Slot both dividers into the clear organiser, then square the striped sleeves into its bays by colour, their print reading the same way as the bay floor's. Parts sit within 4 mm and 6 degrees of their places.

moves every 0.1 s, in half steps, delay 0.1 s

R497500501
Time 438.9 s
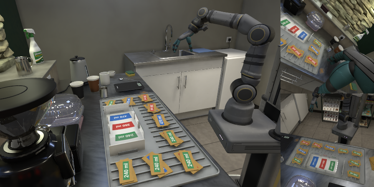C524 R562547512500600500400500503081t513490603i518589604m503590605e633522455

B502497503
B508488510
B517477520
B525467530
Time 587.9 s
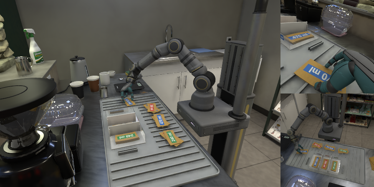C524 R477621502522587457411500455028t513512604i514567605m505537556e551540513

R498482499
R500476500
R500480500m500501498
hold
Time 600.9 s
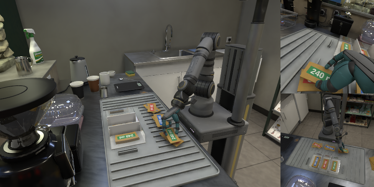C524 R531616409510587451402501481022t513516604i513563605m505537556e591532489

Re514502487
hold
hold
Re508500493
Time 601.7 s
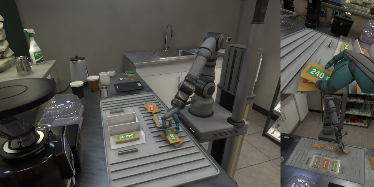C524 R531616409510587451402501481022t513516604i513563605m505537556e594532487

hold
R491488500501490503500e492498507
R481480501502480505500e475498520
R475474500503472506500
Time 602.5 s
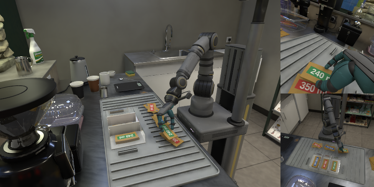C524 R525610409516589458409497458021t513516604i513563605m505537556e588532491

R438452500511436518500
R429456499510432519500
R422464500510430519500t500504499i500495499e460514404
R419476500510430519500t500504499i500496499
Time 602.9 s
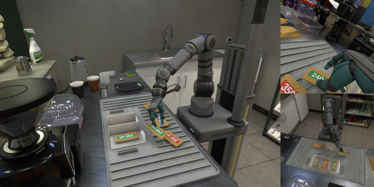C524 R515603409521593471431493428018t513518604i513561605m505537556e583532485

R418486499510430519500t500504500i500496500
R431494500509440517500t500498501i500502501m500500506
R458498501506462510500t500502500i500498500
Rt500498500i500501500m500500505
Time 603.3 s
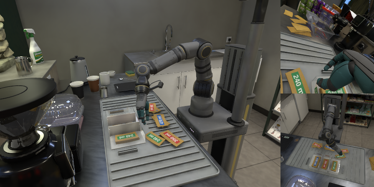C524 R502600409519597484464492407015t513520604i513558605m505536559e573537468

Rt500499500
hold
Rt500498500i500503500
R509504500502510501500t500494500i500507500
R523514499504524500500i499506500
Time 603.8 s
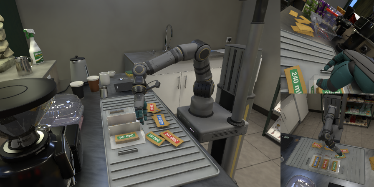C524 R501600410519597486468492406016t513519604i513559605m505536562e570539466

R539524497509540500500
R550532496511552501500
R549540495512554502500
R541544496511554504500
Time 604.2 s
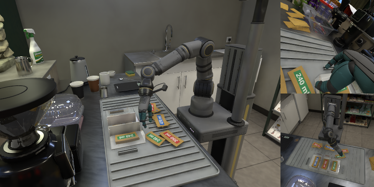C524 R507604409516598487450496413024t513514604i512565605m505536562e577535471

R528544495510546503500
R516540495508540502500
R507534499504528500500
R502532501503518502500
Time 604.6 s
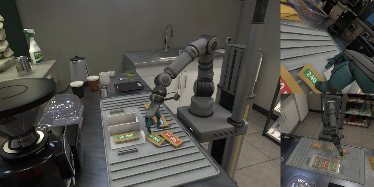C524 R512612408511599489428500431024t513514604i512565605m505536562e582533476

R499524502502510501500
hold
hold
R499500502
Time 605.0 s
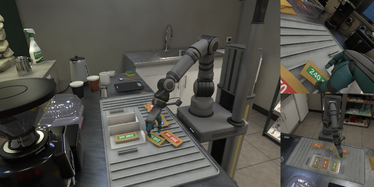C524 R513616408509599490422501437024t513514604i512565605m505536562e582534474

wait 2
R498508499500498500500
R498516499
R498520499
R497518501
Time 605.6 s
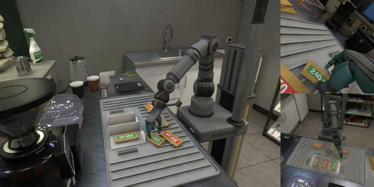C524 R513617408509599490422501437024t513514604i512565605m505536562e582534473

R499514502
R499510502498500499500
R500506504494500494500
R501504507488500489500
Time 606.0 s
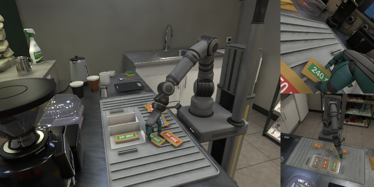C524 R512620408509599490422501437024t513514604i512565605m505536562e581534472

R502502513480500482500
R504502514475500479500
R502502513473500478500t499499501
R502502513474500481500t499498501
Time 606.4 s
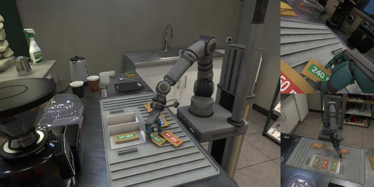C524 R513621409518596480422501437024t513514604i512565605m505536562e579534473

R500502509480500486500i500500501
Ri501500501
hold
hold
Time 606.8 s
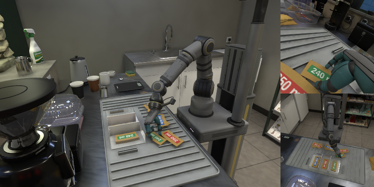C524 R514620410526591469422500437024t513514605i513565606m505536562e577535474

Rt499497500
hold
hold
R497504501
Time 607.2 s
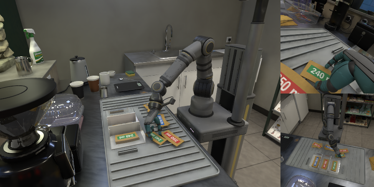C524 R514620410526591468422500437025t513514605i513565606m505536562e577535474

R497504501499500497500t499503499i499497499
R497504501497500496500t500508499i500492499m500500499
R497504501496500495500t499509499i500492499m500500497
R497502501493500496500t500509499i501492499
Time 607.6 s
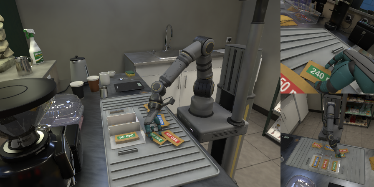C524 R514621410527591468423501437023t514514604i513563605m505536562e577535473

R497504501494500494500t500510499i501493499m500500497
R499504502494500494500m500500497
R499504502494500494500
R499504502494500494500
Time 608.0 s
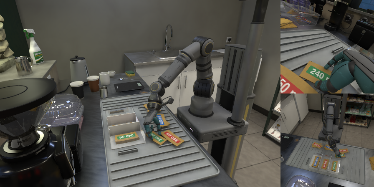C524 R513621410530589464423500437022t514515605i514562605m505536558e576535473

R499500502494500494500i500492498m500500497
R499496502
R500488500
R501478503t500508499i501493499m500501498
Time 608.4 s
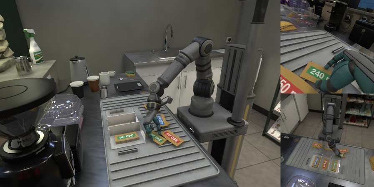C524 R513621410532587461422501437022t514515605i513562605m505537555e575535473

R501476503t499505499i500496500
Rt499504499i500497500m500501501
Rm500500502
Rm500499503
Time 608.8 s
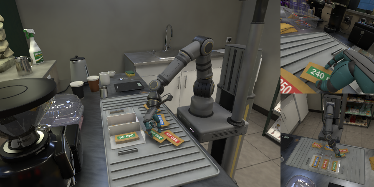C524 R514617410532586461422501437022t513516605i513563606m505537554e576535475

hold
hold
R501478503
R503456502
R505436503501496503500
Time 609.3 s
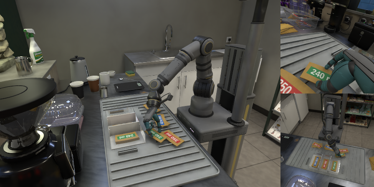C524 R514617410532586461423501437022t513516604i513563606m505537556e577534475

R505430503502488505500
R495432502503472511500
R479440500506458517500
R460458498509448521500
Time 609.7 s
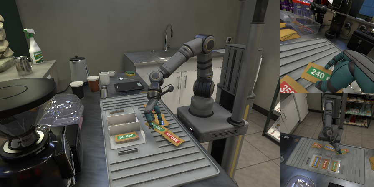C524 R514605411532588464427499432022t513516604i513563606m505537556e580533480

R444476498508442523500
R433488497508440523500e437536425
R429496496507438525500
R430498495507438525500t501505499i501495499
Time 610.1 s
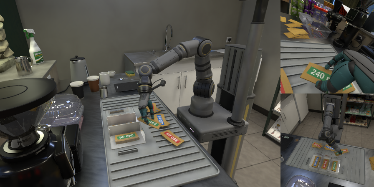C524 R506600411529593479453495412022t513516604i513563606m505537556e572536472

R431500496507438525500t501506499i501494499m500501499
R433502497507440525500t501507499i501493499m500501498
R435502498507442525500t500508499i500492499
R439502498506448522500t500509499m500500498
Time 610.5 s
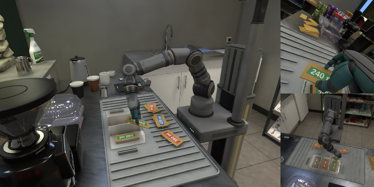C524 R494600410520598493489495401022t513515604i513563605m505537556e559546462

R447500500505454519500m500500498
R459500500505464516500i501491498
R472500500503474511500
R484500500501484507500
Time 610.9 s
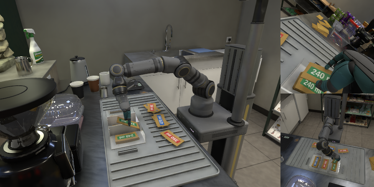C524 R484600410510600501518500402022t513516604i512563606m505537553e546558460

Rt501506499i501495499
Rt500503499i500497499m500500501
R499498502m500500502
Rm500500503
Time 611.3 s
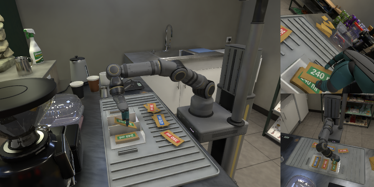C524 R482600410506600502525501403022t513515604i513563605m505537553e543562460

hold
R503510502
R509530505501498498500
R511552504
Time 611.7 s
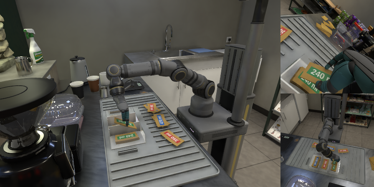C524 R482601410506600502525501403023t513515604i513563605m505537556e543561460

R505566503
R499566502
R493558501
R493544501
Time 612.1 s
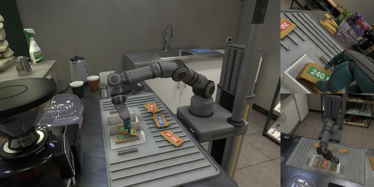C524 R483612410507600503526501403023t513515604i513563605m505537556e544561459

R496528500
R497514501
hold
R499502502499500502500t500503500i500498500m500499501
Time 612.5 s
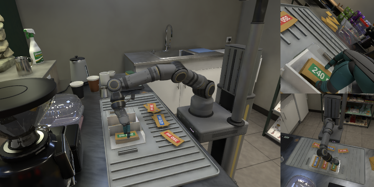C524 R482617410507600503526501403023t513515604i513563605m505537556e543563458

R501500503500500504500t500501500i501500500m500499503
R502498501499500506500t500499500i500502500m500500505
Rt500498500i500503500m500500505
hold
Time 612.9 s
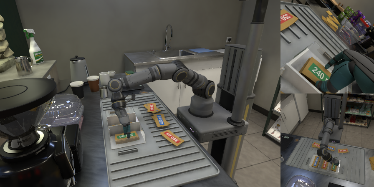C524 R482617410505600502526501403023t513515604i513564605m505537560e544562458

hold
hold
R499484502e503500495
R501468503500502500500
R506450501497512496500
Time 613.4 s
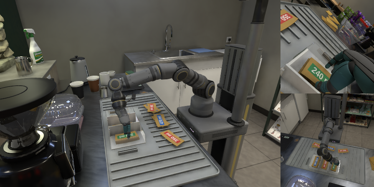C524 R482616410504600502525501403025t513514604i513566605m505537562e545561458

R518444501496526491500
R540446502496542486500
R565456502494554483500t500497500i500502500
R586472502494560483500
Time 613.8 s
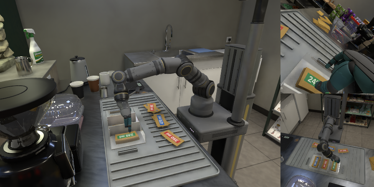C524 R487607410509600499509498400025t513513604i513566605m505537562e549555459

R595486503492562482500
R598500502493562480500
R597510504493562480500
R597520504493562480500
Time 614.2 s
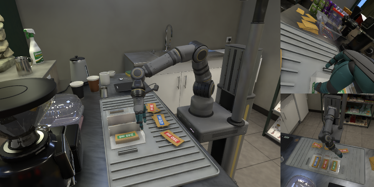C524 R503605410518598489472494404029t513511604i513567605m505537562e567540465

R596530506493562480500
R591538505493560480500
R587542505495558481500
R576542504494554483500
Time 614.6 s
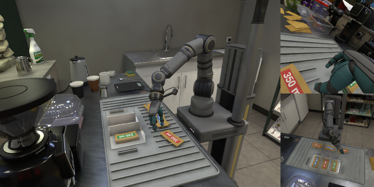C524 R519610410523595477439496421029t513511604i513567605m505537562e580533479

R565538502494548485500
R549532502497538489500
R536524502499526490500
R520514502498514495500
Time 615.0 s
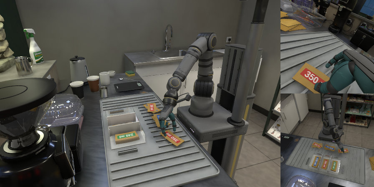C524 R530616410523592468419500441029t513511604i513567605m505537562e585532488

R507506499499506497500
hold
hold
hold
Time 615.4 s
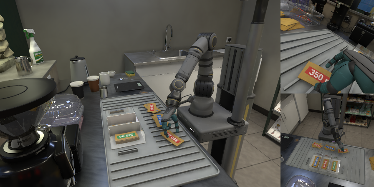C524 R532617410523591466417501445029t513511604i513567605m505537562e586532489

hold
R497508501
R497516501
R497520501
R497518501
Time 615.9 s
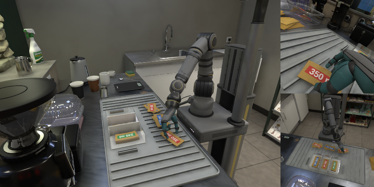C524 R532619409523591467417501444029t513511604i513567605m505537562e586532488

hold
Rt500502500i500498500
R499502502498500499500t500505500i500496500
R499502502495500497500t500509500i501492500m500500498
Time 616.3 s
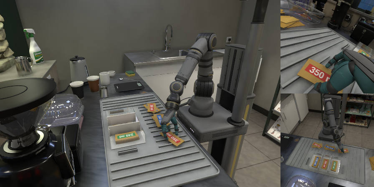C524 R531621409523591466417501444028t513511604i513567605m505537562e585532486

R499502502494500494500t500511499i501490499m500500497
R499504502494500494500t500510499
R499504502494500494500m500500497
R499504502492500493500
